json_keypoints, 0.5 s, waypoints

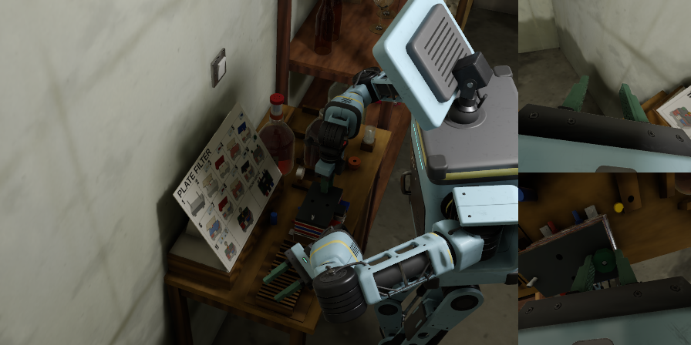R 292 -221 121, 0 0 -100, -46 -89 0, 32. L 450 220 190, 80 47 -38, 50 -86 0, 50. Base. Camera 448 1156 1544, 3 -71 -71, -100 -4 0
{"right": {"points": [292.9, -221.2, 240.7, 304.4, -197.5, 120.7, 280.4, -244.0, 120.6]}, "left": {"points": [353.8, 164.1, 235.4, 467.5, 189.8, 190.0, 432.1, 250.5, 190.1]}, "base": [0.0, 0.0, 0.000]}

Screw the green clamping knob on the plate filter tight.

{"right": {"points": [294.1, -222.0, 240.3, 310.5, -190.7, 120.4, 276.6, -252.3, 120.3]}, "left": {"points": [354.0, 163.9, 235.2, 467.6, 189.6, 189.8, 432.3, 250.3, 189.9]}, "base": [0.0, -0.1, 0.000]}
